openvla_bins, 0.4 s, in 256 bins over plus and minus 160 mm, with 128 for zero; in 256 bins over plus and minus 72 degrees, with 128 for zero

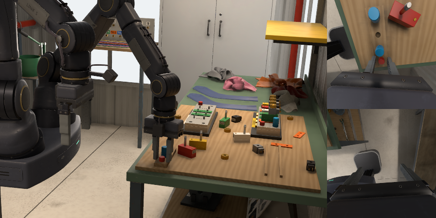R -207 54 1104, -4 96 27, -22 26 -94, 110. L -3 145 1423, -4 96 27, 91 15 -39, 32. Base. Camera 562, 4 -96 -27

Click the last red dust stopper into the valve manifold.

128 128 128 128 128 128 255 128 128 128 128 128 128 1 128 128 128
